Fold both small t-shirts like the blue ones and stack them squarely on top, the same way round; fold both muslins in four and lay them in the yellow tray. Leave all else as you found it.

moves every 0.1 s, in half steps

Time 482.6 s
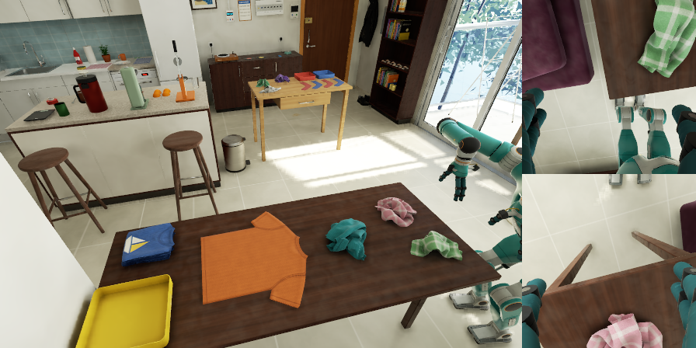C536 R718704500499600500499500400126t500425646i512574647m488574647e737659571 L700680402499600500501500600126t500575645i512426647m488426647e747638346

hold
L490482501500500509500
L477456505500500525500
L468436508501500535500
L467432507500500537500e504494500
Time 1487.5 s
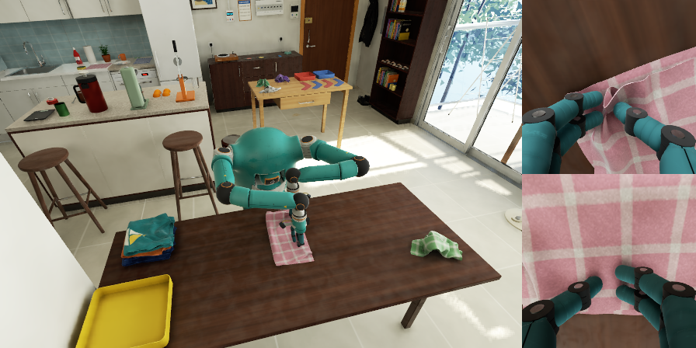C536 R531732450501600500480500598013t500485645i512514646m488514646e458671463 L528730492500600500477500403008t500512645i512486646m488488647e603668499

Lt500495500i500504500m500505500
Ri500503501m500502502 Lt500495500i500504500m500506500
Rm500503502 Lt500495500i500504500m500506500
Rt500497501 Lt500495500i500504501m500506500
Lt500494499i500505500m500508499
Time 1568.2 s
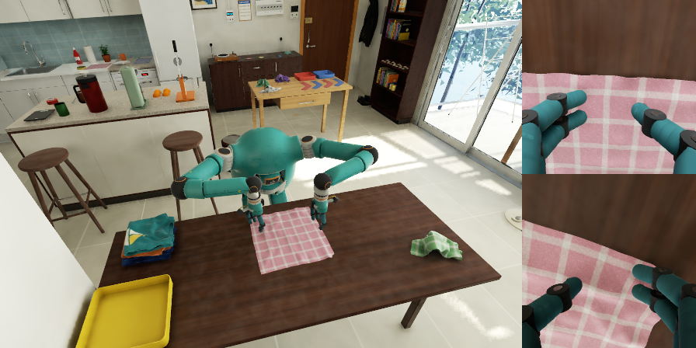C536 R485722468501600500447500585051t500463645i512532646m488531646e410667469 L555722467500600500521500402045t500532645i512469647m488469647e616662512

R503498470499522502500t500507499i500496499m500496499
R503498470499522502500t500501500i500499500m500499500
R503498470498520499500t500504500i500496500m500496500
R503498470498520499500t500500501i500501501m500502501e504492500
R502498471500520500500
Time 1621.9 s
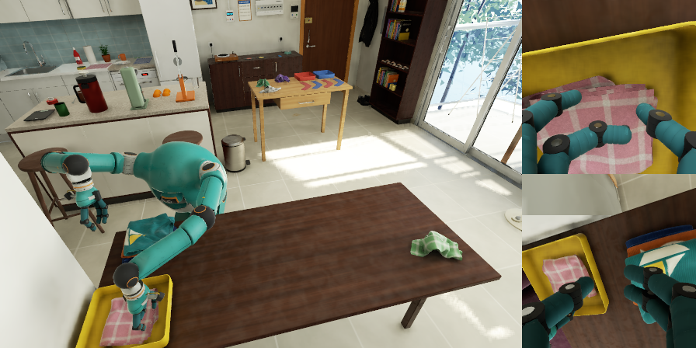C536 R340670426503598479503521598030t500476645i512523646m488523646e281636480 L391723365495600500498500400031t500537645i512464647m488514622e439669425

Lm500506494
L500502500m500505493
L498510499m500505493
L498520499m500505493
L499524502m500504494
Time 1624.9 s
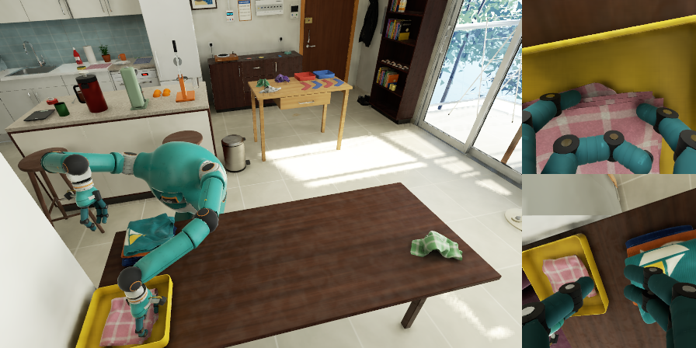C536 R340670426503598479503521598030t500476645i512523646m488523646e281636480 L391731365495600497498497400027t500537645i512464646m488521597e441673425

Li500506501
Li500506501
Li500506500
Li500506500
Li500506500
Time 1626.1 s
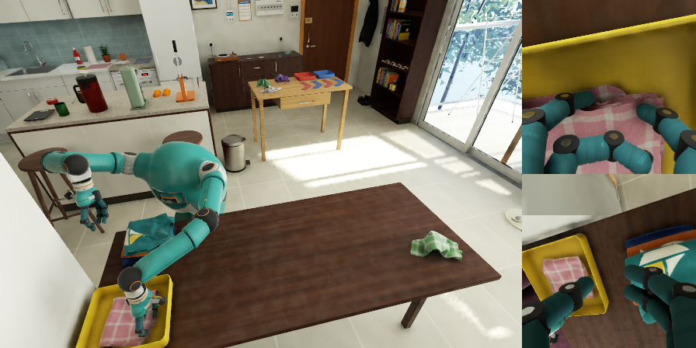C536 R340670426503598479503521598030t500476645i512523646m488523646e281636480 L390731365495600497498496400020t500537645i512477646m488521597e441673425

L503506499497506501500
L504506500497510501500
L505506498500508500500
hold
hold
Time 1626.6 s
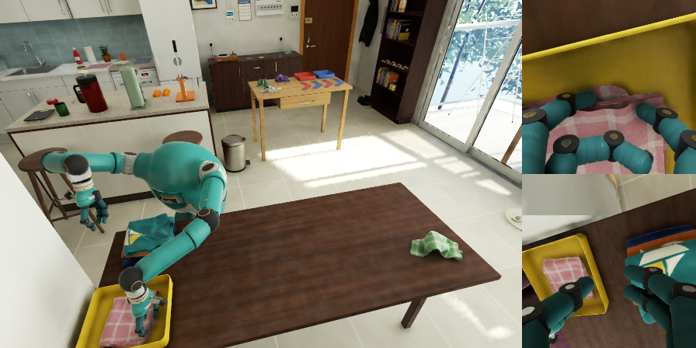C536 R340670426503598479503521598030t500476645i512523646m488523646e281636480 L391731365495600496493496400020t500537645i512479646m488521597e442673425

hold
Li500504501
hold
Li500504501
Li500504501
Li500504501
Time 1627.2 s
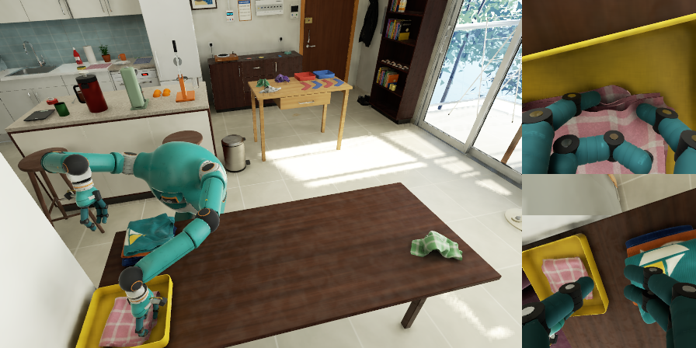C536 R340670426503598479503521598030t500476645i512523646m488523646e281636480 L391731365495600496493496400017t500537645i512484646m488521597e442673425

Li500504501
Li500504501
Li500504500
Li500504500
hold
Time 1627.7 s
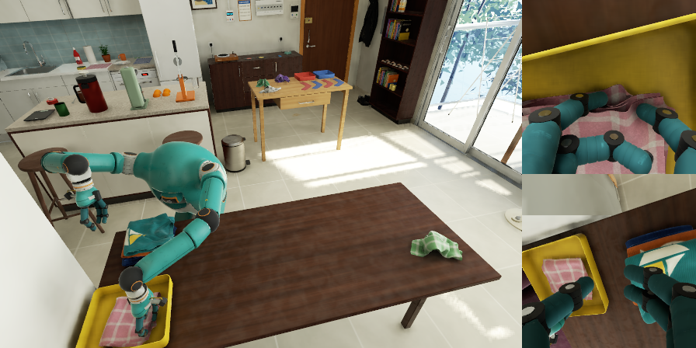C536 R340670426503598479503521598030t500476645i512523646m488523646e281636480 L391731365495600496493496400014t500537645i512491646m488521597e442673425

hold
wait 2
L500498500
L502490501
L502484501
L501478503
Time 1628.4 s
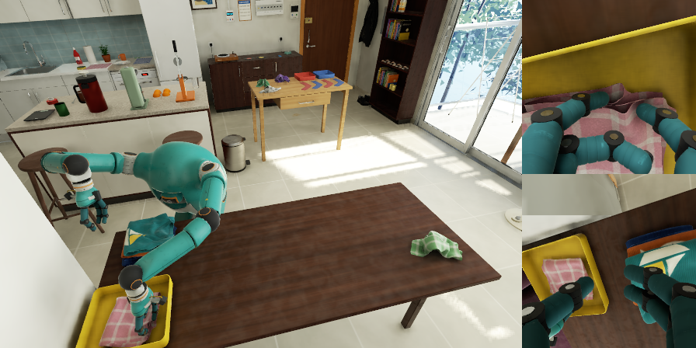C536 R340670426503598479503521598030t500476645i512523646m488523646e281636480 L391729365495600496493496400013t500537645i512492646m488521597e443672425

L501460507498498499500
L500440512495496497500
L499428513493494496500
L499428513494494494500
L499428513496496495500
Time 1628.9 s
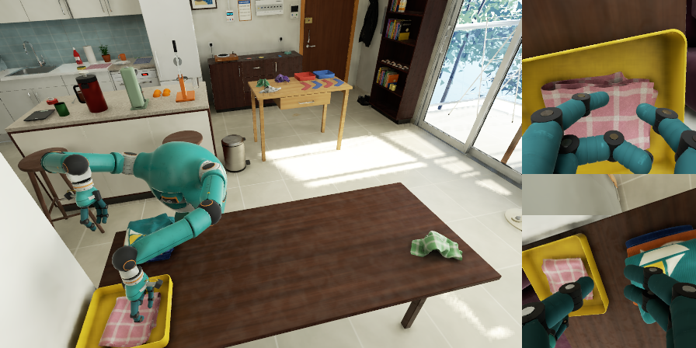C536 R340670426503598479503521598030t500476645i512523646m488523646e281636480 L391712368498600491497491400013t500537645i512492646m488521597e445664427

L499434513496496495500
L500458509
hold
hold
hold
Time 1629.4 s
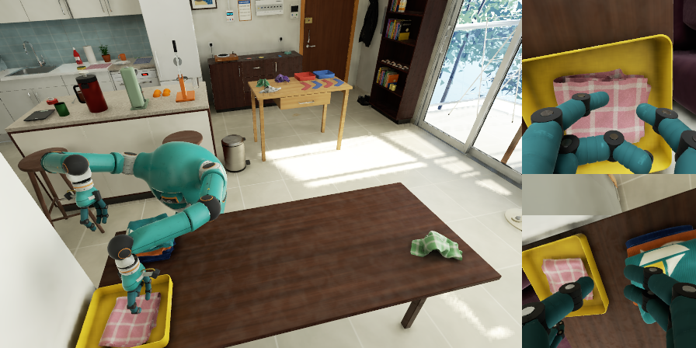C536 R340670426503598479503521598030t500476645i512523646m488523646e281636480 L391705370500599490498490401013t500537645i512492646m488521597e445659428

hold
L496472528490508501500t500514501i500483501m500487525
L491442557483518502500t500518500i500475500m500446549
L491428570477522504500e560460524
L489430569480522503500m500456525e550462525
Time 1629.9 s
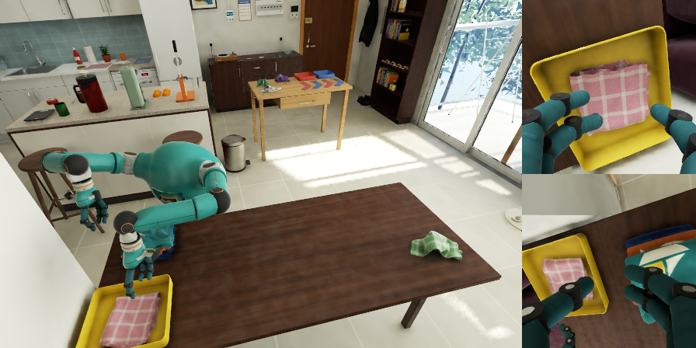C536 R340670426503598479503521598030t500476645i512523646m488523646e281636480 L390693381496597477486476404062t500553645i512470647m488479644e454654431

L491432566480520503500t500504500e541464525
L491438561482520504500i500498500
L495460538487512502500t500498499
L498486512t500488499
Lt500484500
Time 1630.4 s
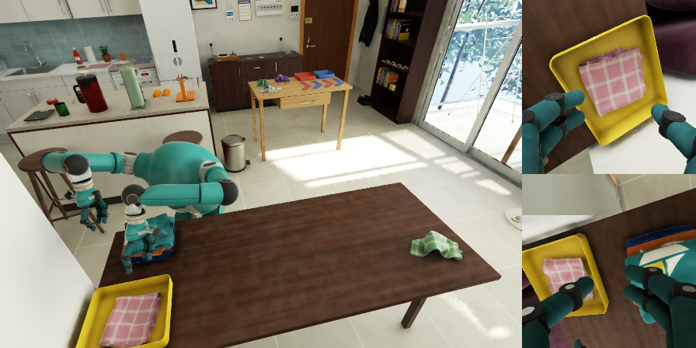C536 R340670426503598479503521598030t500476645i512523646m488523646e281636480 L388682391491594466476465409065t500550645i512467646m488467646e462648435

L498502499t500485500
Lt500488500
Lt500499500i500502500m500502500
Lt500499500i500500501m500500501 B499502502
Lt500498500i500502500m500501500 B498506508
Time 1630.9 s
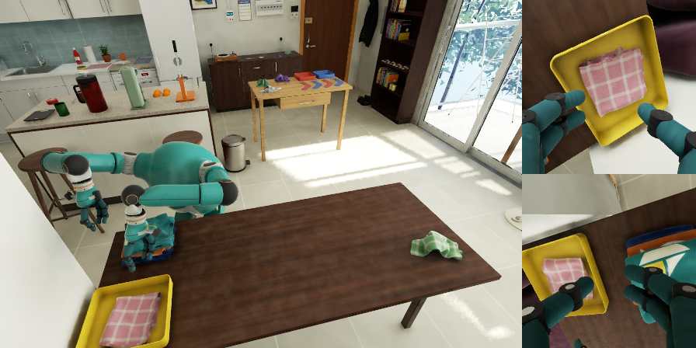C536 R341670426503598479503521598030t500476645i512523646m488523646e281636480 L389683391491594467477465409054t500539645i512468647m488468647e462648436

Lt500491499i500505499m500504499 B496512514
Lt500496500i500499500m500499500 B493517521
Li500498500 B491522527
B489526532
Lm500499500 B488529535
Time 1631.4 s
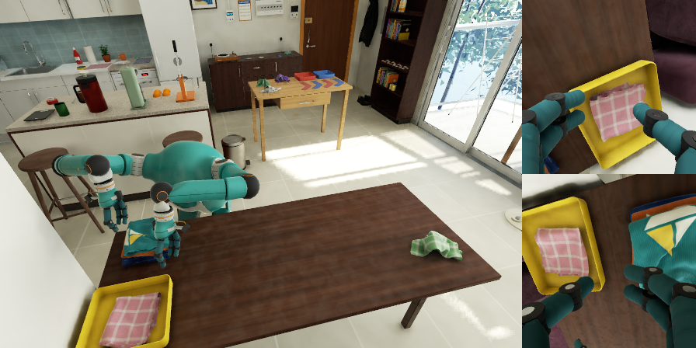C536 R364670424505598480494521598030t500476645i512523646m488523646e298636472 L415683394495594466486465407049t500534645i512468646m488467647e481648444

B487532539
B486534542
B485535544
B484536545
B484536545
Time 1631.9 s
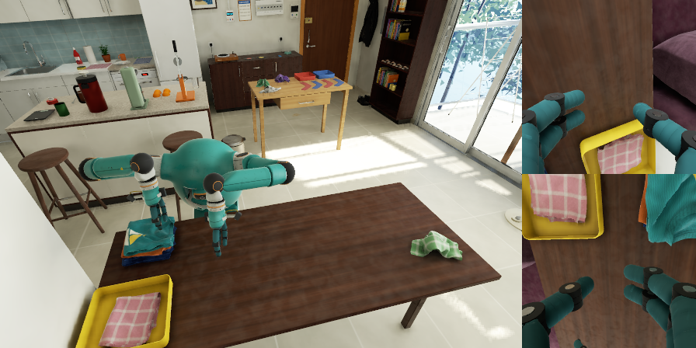C536 R404670426508598481478521595030t500476645i512523646m488523646e330636463 L459683405500594465501465406049t500534645i512467646m488467647e515648464

B485535544
B486533541
B487531538
B489527534
B491523529
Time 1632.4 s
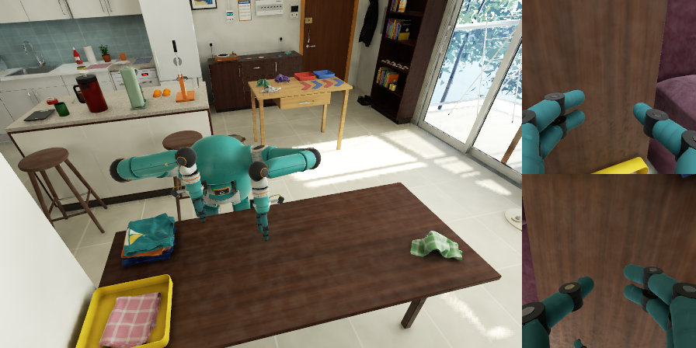C536 R440670433510598482464521591030t500476645i512523646m488523646e361636459 L497683420505594466514465407049t500534645i512467646m488467647e545648488

B492519523
B494515518
B496509512
B499504505
hold
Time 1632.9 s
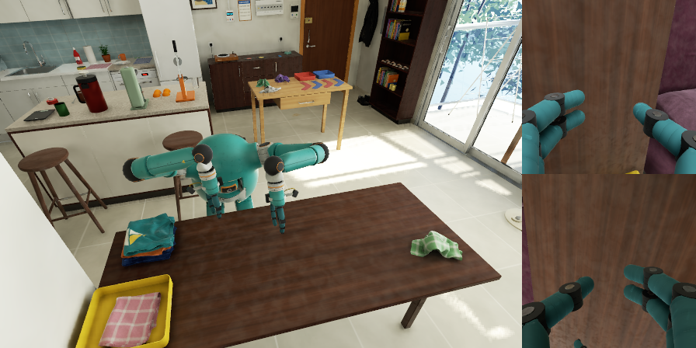C536 R451670437511598482460521589030t500476645i512523646m488523646e374636459 L509683426507594466519465408049t500534645i512467646m488467647e555648498

B500502499
B500505500
B500507500
B500509501
B500511500
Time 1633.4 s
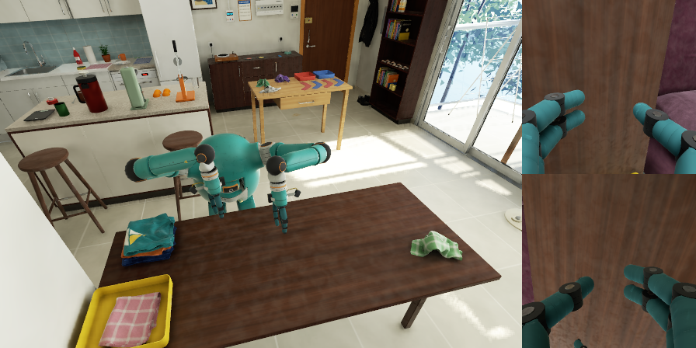C536 R454670437512598482460521589030t500476645i512523646m488523646e376636459 L511683427507594466519465408049t500534645i512467646m488467647e558648498

B501513500
B501515500
B500517501
B500518500
B501520500
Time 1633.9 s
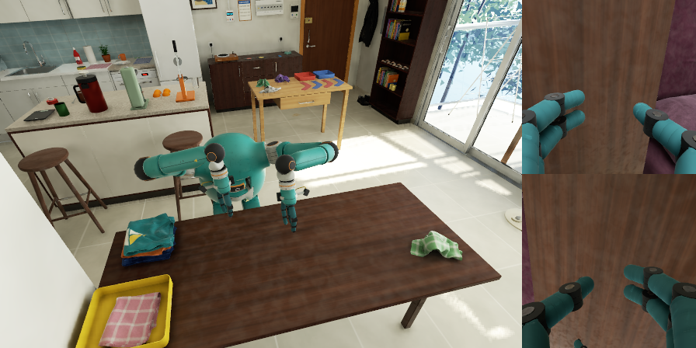C536 R462670439512598482460521589030t500476645i512523646m488523646e385636461 L520683428507594466519465408049t500534645i512467646m488467647e566648500

B501522500
B501523501
L502500501 B501525501
B501527500
B500528500
